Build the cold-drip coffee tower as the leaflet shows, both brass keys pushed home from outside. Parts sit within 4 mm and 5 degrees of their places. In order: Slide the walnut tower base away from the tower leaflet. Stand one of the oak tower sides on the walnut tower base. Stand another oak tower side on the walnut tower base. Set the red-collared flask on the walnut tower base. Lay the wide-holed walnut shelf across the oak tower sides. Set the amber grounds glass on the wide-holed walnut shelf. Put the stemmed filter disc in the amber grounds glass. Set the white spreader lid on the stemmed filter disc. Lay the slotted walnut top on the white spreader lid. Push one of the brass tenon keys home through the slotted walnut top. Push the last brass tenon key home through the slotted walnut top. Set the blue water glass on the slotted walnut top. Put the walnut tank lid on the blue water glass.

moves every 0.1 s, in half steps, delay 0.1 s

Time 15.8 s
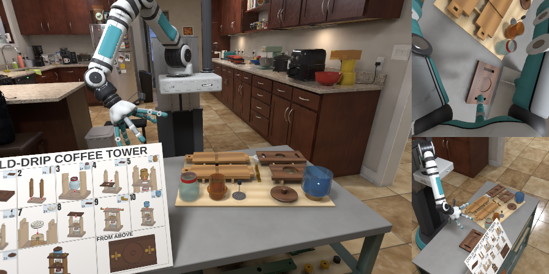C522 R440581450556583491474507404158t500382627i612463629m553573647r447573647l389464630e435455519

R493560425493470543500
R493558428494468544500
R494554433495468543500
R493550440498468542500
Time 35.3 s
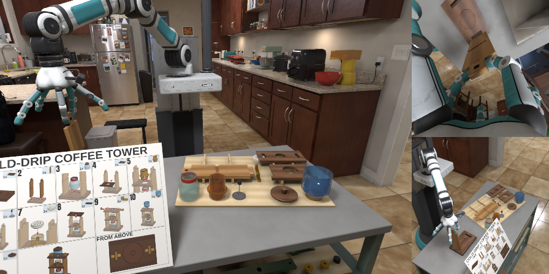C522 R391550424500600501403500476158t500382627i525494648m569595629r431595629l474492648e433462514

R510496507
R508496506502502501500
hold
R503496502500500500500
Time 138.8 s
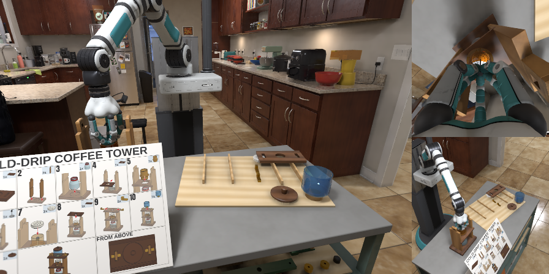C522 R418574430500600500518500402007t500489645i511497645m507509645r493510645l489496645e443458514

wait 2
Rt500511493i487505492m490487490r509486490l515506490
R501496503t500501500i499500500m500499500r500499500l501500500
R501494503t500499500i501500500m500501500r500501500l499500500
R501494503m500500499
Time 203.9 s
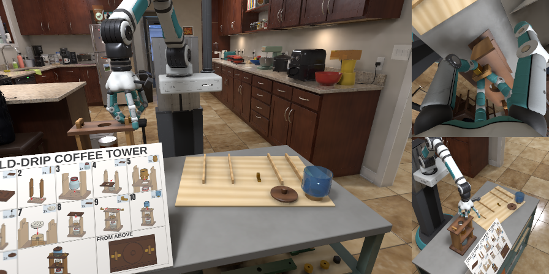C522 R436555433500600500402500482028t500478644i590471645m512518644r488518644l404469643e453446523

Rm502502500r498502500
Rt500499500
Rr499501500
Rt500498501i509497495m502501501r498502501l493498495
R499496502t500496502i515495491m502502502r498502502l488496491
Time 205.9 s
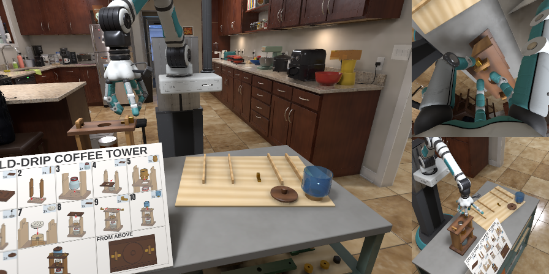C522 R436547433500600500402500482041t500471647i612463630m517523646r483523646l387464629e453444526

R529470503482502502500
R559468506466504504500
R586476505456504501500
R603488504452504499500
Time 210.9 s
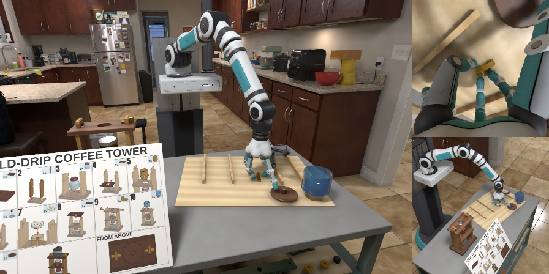C522 R548619448501600500400501502031t500477647i613463629m514519647r486519647l387463629e508484509

R497500501t500505500
Rt500505500m497496500r503496500
R499496502t500505500m497496500r503496500
Rt500505500m497496500r503496500
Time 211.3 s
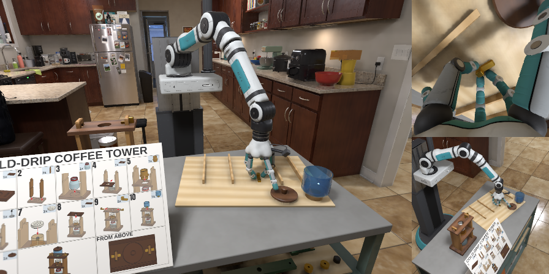C522 R548619448501600500400501502020t500483647i613463629m511515647r489515647l387463629e508484509

Rt500505500m497496500r503496500
R497498501t500505500m497495500r504495500
Rt500504498i499500501m497497498r503496498
Rt500512492i496501504m493491493r507490492l502501502
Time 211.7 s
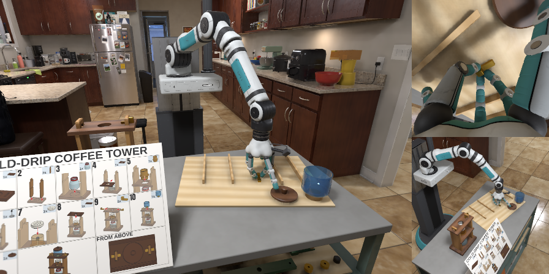C522 R548618448501600500400501502012t500487648i613463629m508512648r492512648l387463629e508484509

Rt500519487i494502505m490486489r510486488l506502505
Rt500514491i494502505m493489493r506490493l506502505
Rt500512492i494502505m495491494r505491494l506502505
R499492502t500513492i494502505m495490493l506502505
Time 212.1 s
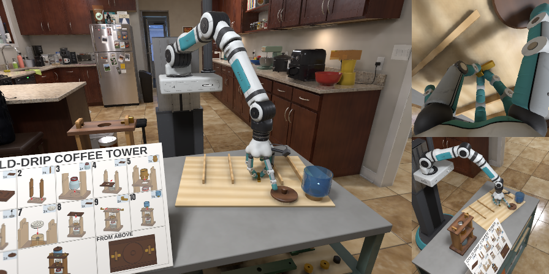C522 R548619448501600500400501502009t500488646i607465634m507511646r493510646l393465634e508484509

R499488502i494502505r506490494l506502505
R499478502t500514491i494502504m494489493r506489493l506502504
R496470502t500515491m494488493l505502504
R496466502t500515490m494488492l504502503
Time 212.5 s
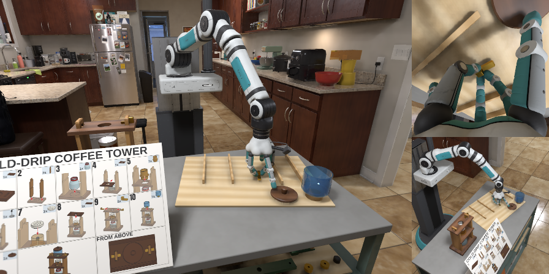C522 R549616448501600500400501502009t500488646i600467640m507511646r493510646l400467640e508482510

R496470502i496502503r506488492l503501502
R500480500i495502503l500500499
Ri496501502l500500499
Rt500516490i499500500m494488492l502501501
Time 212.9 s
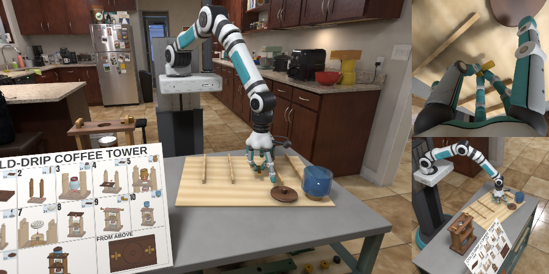C522 R548611448501600500400501502009t500488646i595469643m507511646r493510646l403469641e507478511

Ri498501501l506502503
R494494501
R477482499500494500500i497501502l505501502
R453468495500486500500l504501502
R427454490500482500500
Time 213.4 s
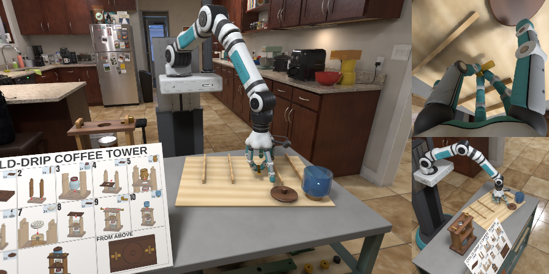C522 R547610448500600500400500500009t500488646i592470644m507511646r493510646l409470644e506477511

R411446488500482500500
R402440487500482500500t500517489i501500499m494486492r506487492
R402440487501482503500
R402440487501482503500t500519487i500500499m493485490r507485490
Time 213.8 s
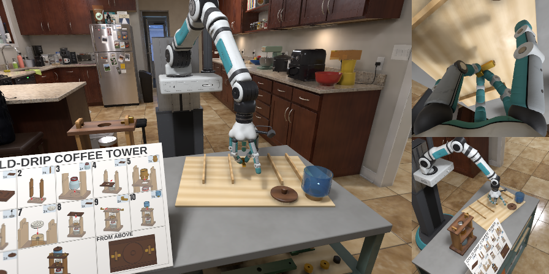C522 R530599445501600500401501487009t500488646i591471645m507511646r493510646l411471645e496466512

R402440487502482501500t500521485i498500500m492483488r508484489
R401438486500482500500t500522484i498501501m491482487r509483488
R404438486500480500500
R405436487502478501500
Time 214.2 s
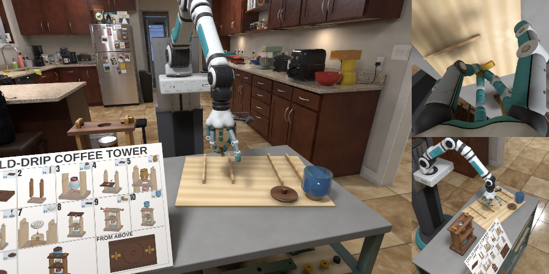C522 R509587442500600500404500473008t500488646i590471644m507510646r493510646l411471645e484457515

R405436487502478501500
R405436487499476502500
R405434487499474502500
R405432487502472501500
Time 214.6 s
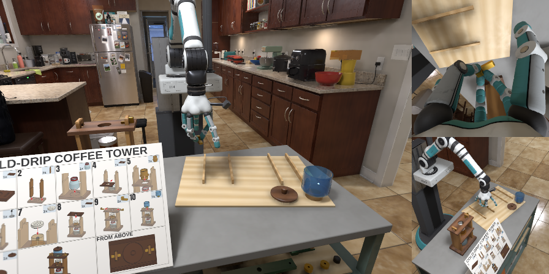C522 R489574439500600500410500457008t500489645i590471645m507510646r493510646l411471645e474449520

R405432487502470501500
R408434486502466501500
R408434486500460500500
R407436488500454500500m492482488r508483488
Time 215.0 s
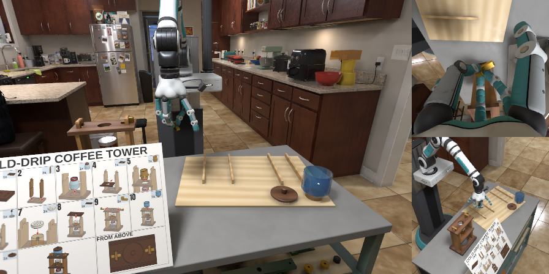C522 R469559436500600500422500438008t500489645i590471645m507510646r493510646l411471645e466445524

R402438487502450501500
R398450487502446501500
R395462487502446501500
R392474488502448501500
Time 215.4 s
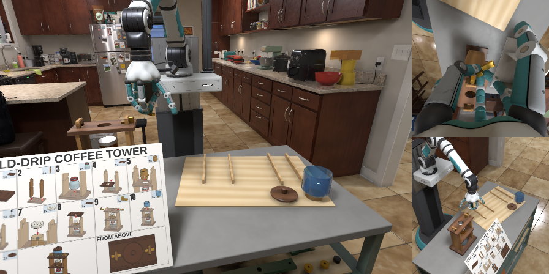C522 R449547433500600501449501414008t500489645i590471645m507510646r493510646l411471645e458444525

R390482488499452502500
R388490487499458502500
R385494488500464500500m493481487
R386498486502468501500
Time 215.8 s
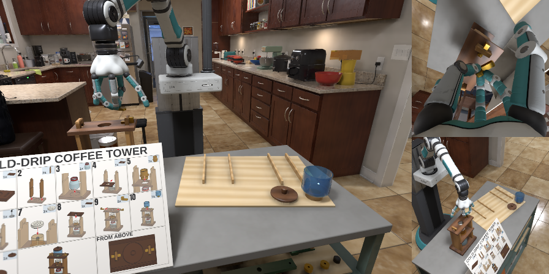C522 R425543430500600501482501402008t500488645i590471645m507510646r493510646l411471645e449447523

R388500487500470500500
R390502488500472500500
R393502491499472502500
R414506492499474502500
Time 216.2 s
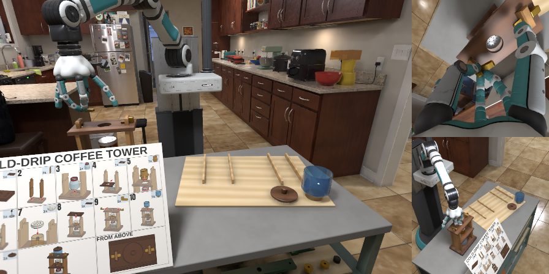C522 R401543426500600502505502400008t500488645i590471645m507510646r493510646l411471645e438456517

R438512495499478502500
R468526498
R490534501499496502500
R503526502t500520487i499500500m494483489r506484490
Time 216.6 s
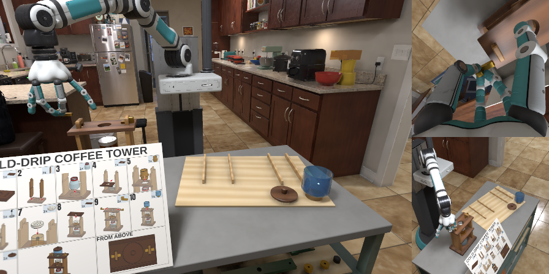C522 R387547424500600501520501402008t500488645i590471645m507510646r493510646l411471645e431464514

R503514502t500516490m497486492r503487493
hold
hold
hold
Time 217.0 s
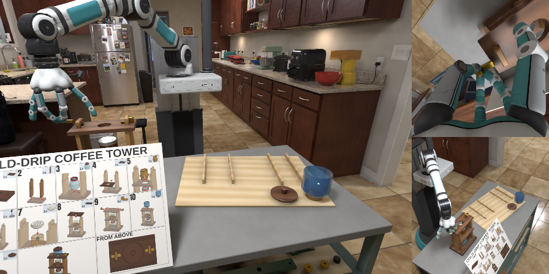C522 R387551424499600501520501402009t500488646i588472645m508510646r493510646l411471645e431465513

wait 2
R505498503
hold
R505496503
hold
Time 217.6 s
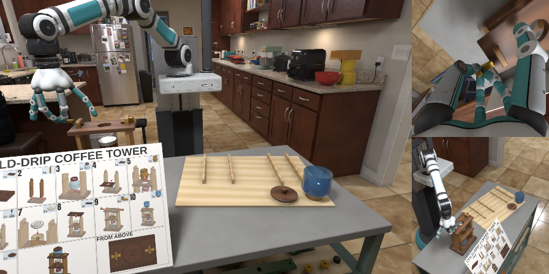C522 R387551424499600501520501402009t500488646i588472645m508510646r493510646l411471645e431464513

hold
R501498503
R502504504
R505514503503498499500
R511520502
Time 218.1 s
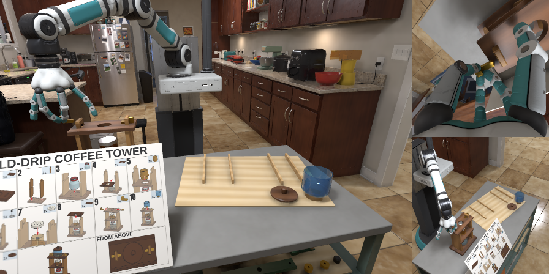C522 R388552425499600501520501402009t500488646i588472645m508510646r493510646l411471645e431464513

R515516503503498499500
R518506505
R520500506
R520496506
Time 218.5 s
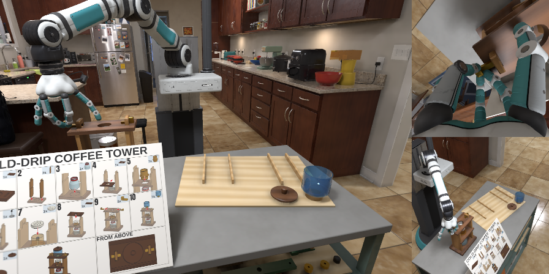C522 R390555425500600503522503402009t500488646i588472645m508510646r493510646l411471645e432465512

R522498507
R521498505
R521498505
R517498504m498485492r503487493
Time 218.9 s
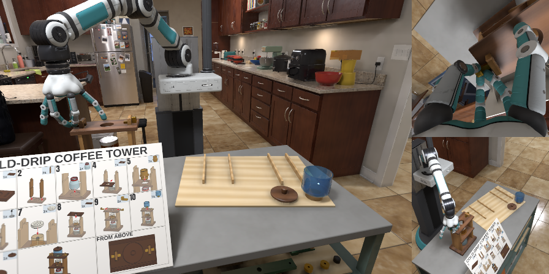C522 R394555426499600503522503402009t500488646i588472645m508510646r493510646l411471645e434463513

R508498506
R499498504
R493498503t500518488m497485491
R488498499t500520486m496483490r505485491
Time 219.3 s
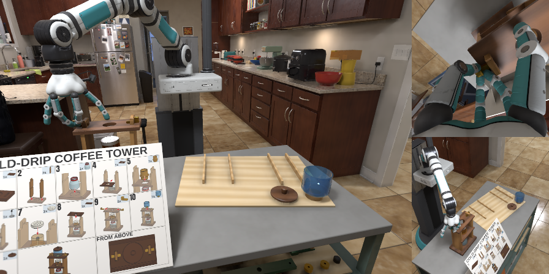C522 R396555426499600503522503402009t500488646i588472645m508510646r492510646l411471645e435462514

R484498499
R486498500t500517489m498486492r502487493
hold
R501498503
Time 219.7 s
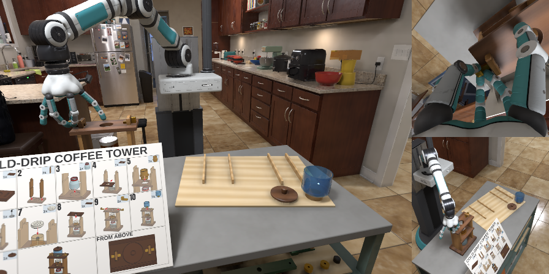C522 R393555425500600503522503402009t500488646i588472645m508510646r493510646l411471645e433463513

hold
hold
Rt500510494m498492496r501493496
Rt500501500m500499500r500499500
Rt500499500m500501500r500501500
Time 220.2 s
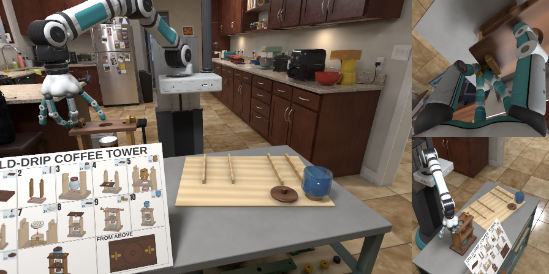C522 R393555425500600503522503402009t500488646i588472645m508510646r492510646l411471645e433464513

Rm501501500r499501500
Rt500500499
Rt500500499m501501500r499501500
Rt500496500i502499499m504504500r497504500l498500499
Rt500490500i512496494m507508500r495507500l488496493
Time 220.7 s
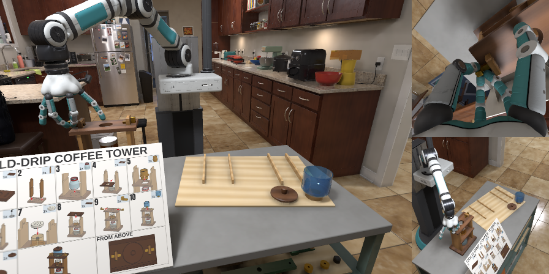C522 R393555425500600503522503402013t500485646i588472645m508512646r492512646l411471645e433463513

Rt500488500i513496493m508511500r493509500l487496492
Rt500488500i515495490m507510501r493510501l487496492
Rt500490501i512496491m507510501r493510501l489496492
Rt500490501i510496492m507509501r493510501l491497493
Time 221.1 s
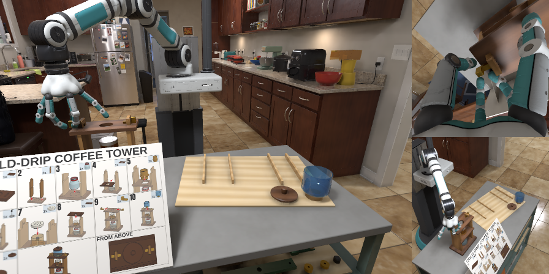C522 R393555425500600503522503402037t500473646i601467638m516522646r485520646l399467638e433464513

Rt500491500i507498494m506508500r494508500l492497494
hold
Ri502499498m501502500
Rl499500499
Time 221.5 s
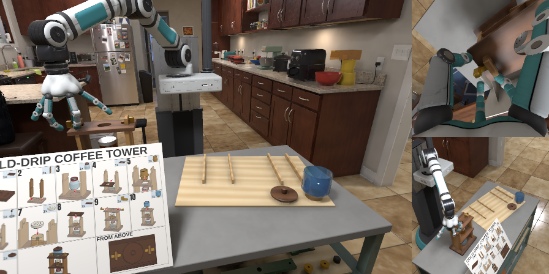C522 R393555425500600503522503402061t500462647i612464630m523531646r478530647l388463630e433463513

hold
hold
R501488503500498500500
R501468503500496500500
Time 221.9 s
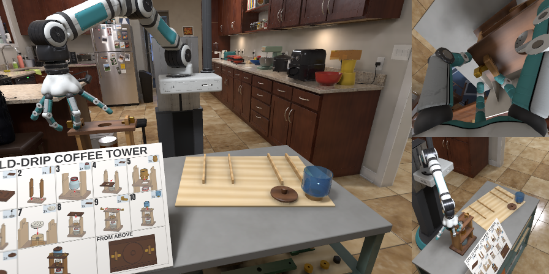C522 R393555425500600503522503402062t500461646i613463629m523532647r477531647l388463629e433463513

R503458502500488500500
R505468503500472500500
R505486503500458500500
R505494503498448499500
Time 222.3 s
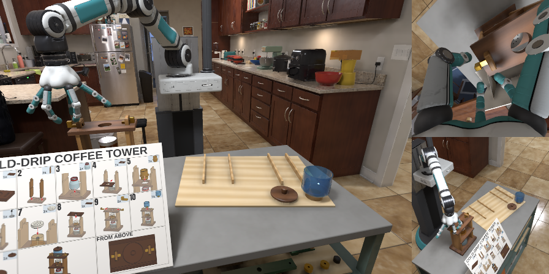C522 R393549425499600503532503405062t500461646i613463629m523532647r477531647l387463629e434462514

R505496503498446499500
R507494504498446499500
R507496504500444500500
R507496504500444500500
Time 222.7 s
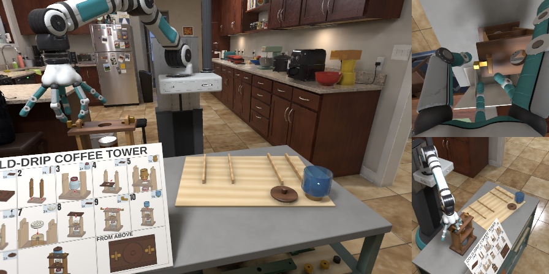C522 R394548426499600502566502425062t500461646i613463629m523532647r477531647l387463629e435460515

R505496503498446499500
R505496503499446497500
R507496504501446498500
R507496504500446500500
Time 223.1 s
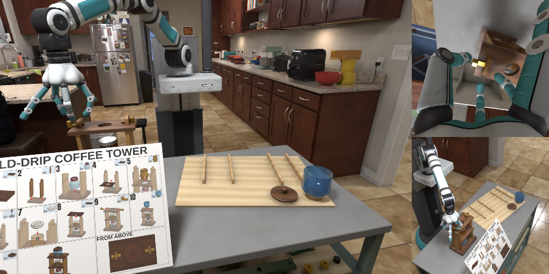C522 R395548426499600501590501457062t500461646i613463629m523532647r477531647l387463629e435459516

R507496504498446499500
R505494503498446499500
R505496503498450499500
R505496503498460499500
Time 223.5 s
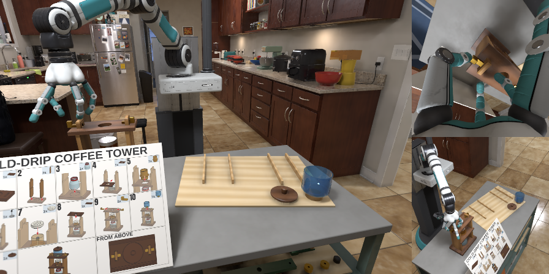C522 R397548426499600501600501496062t500461646i613463629m523532647r477531647l387463629e436458516

R503498502500474500500
R501498503500488500500
hold
hold
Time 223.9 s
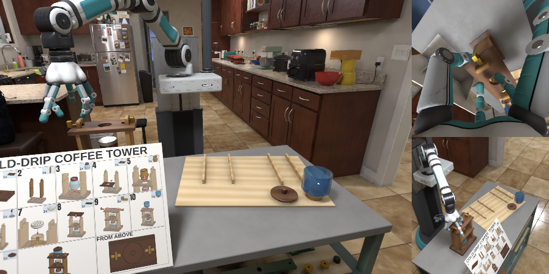C522 R397547426500600500598500518062t500461646i613463629m523532647r477531647l387463629e436458517

hold
R503514502500500500500
R504528501
R503534502
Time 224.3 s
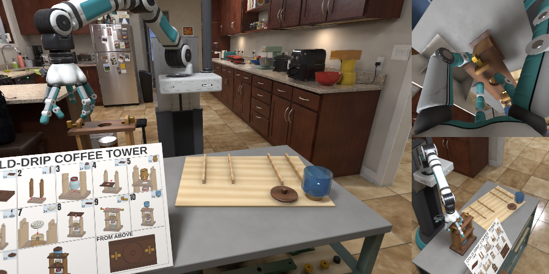C522 R397550426500600500598500518062t500461646i613463629m523532647r477531647l387463629e436458516

R502528504
R501516503
hold
hold
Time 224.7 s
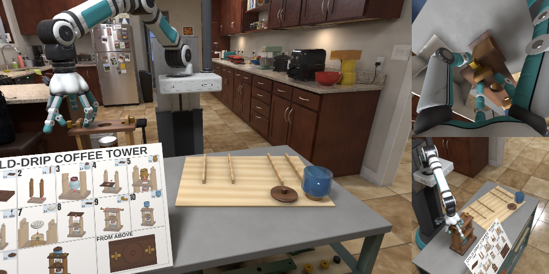C522 R398555426500600500598500518062t500461646i613463629m523532647r477531647l387463629e436460515

hold
Rt500503500m498497500r502497500
Rt500507500m496494500r504494500
Rt500509500m495492500r506492500
Rt500511500m494491500r507491500
Rt500511500m493491500r507491500
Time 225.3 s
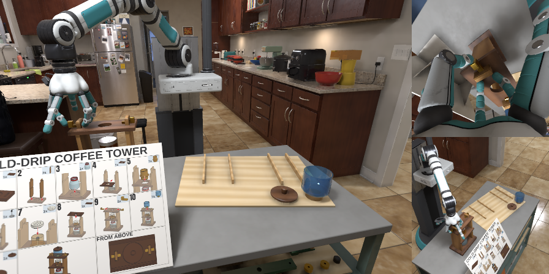C522 R398555426500600500598500518050t500467647i613463629m519527647r481527647l387463629e436460515

Rt500511500m493491500r507491500
Rt500503498i499501501m498497498r502497498l501500501
Rt500507495i496502504m496494495r504494495l504501504
Rt500514491i494502505m493490492r507489492l506502505
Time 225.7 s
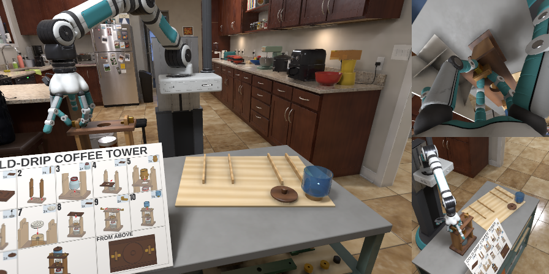C522 R398555426500600500598500518028t500478647i612463629m513518647r487518647l387463629e436460515

Rt500518489i494502505m492488492r509487491l506502505
Rt500518489i494502505m492488492r508487492l506502505
Rt500518489i494502505m491486491r508485491l506502505
Ri494502504l506502505
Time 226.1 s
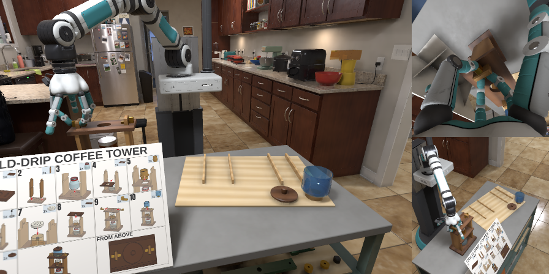C522 R398555426500600500598500518024t500480644i606466635m512517644r489517644l394465635e436460515

R502496504i494502504l506502504
Ri493502504m491486492l503501502
Ri493502504l502501501
Ri493502504l503501502
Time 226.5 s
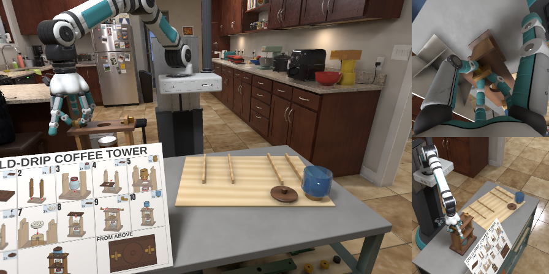C522 R398555426500600500598500518024t500480644i598468640m511516644r489516644l401468640e436459515

R502496501i493502503l504501502
hold
R503496502
Ri499500501l503501502
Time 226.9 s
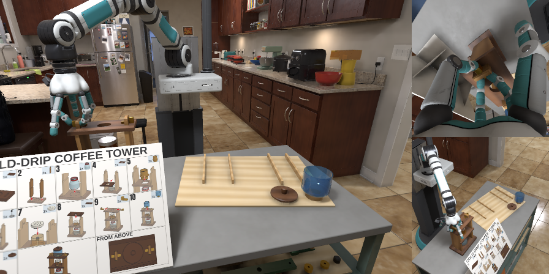C522 R398555426500600500598500518024t500480644i590471644m511516645r489516644l405469643e436460515

hold
R501496503
hold
Rm492486491l500500499
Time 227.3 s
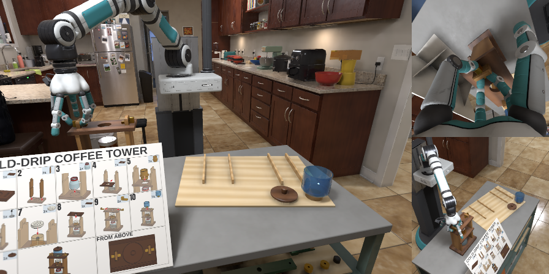C522 R398555426500600500598500518024t500480644i589471645m511516645r489516644l408470644e436459515

hold
Rl500501500
Rr507485491l503501501
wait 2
Rt500510495m496493496r504492496l499500500
Rt500501500m500499500r501500500l498499499
Rt500499500m500501500r500501500
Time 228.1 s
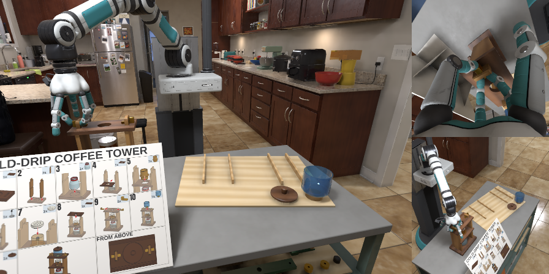C522 R398555426500600500598500518024t500479644i589471645m511517645r489517645l410471645e436459515

Rm501500500r499500500
Rt500500499m501500499r499500499l499500500
Rt500499499m501501499r499500499
Rt500498500m502502500r497502500
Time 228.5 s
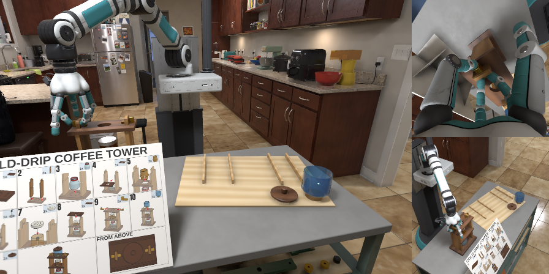C522 R398555426500600500598500518028t500477645i589471645m512518645r488518645l409470644e436459515

Rt500498500m502502500r497502500
Rt500499500r498501500
Ri502500499r500501500l499500499
Rt500499501i509497495m501502501r499502501l492498495
Rt500497501i513496492m502502501r498503501l487496492
